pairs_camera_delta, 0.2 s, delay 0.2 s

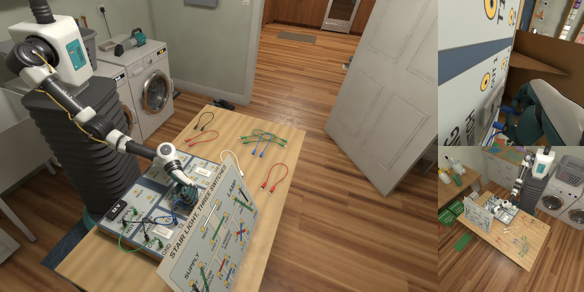R -129 228 874, -15 93 -33, 99 11 -13, 2, tips 18 35 106, 19 57 107, 7 45 62, -10 43 55, -22 42 51. Base. Camera 830, 3 -74 -67

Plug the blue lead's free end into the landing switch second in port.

position x=+1 y=+2 z=+3 rotation rx=+4.8 ry=+0.7 rz=-0.6 grip=-2 thumb thumb_x=+0 thumb_y=+6 thumb_z=-2 index index_x=+1 index_y=-6 index_z=-3 middle middle_x=+0 middle_y=+0 middle_z=+0 ring ring_x=+0 ring_y=+0 ring_z=+0 little little_x=+1 little_y=-1 little_z=+0 | base forward=+0 left=+0 turn_left=+0.0
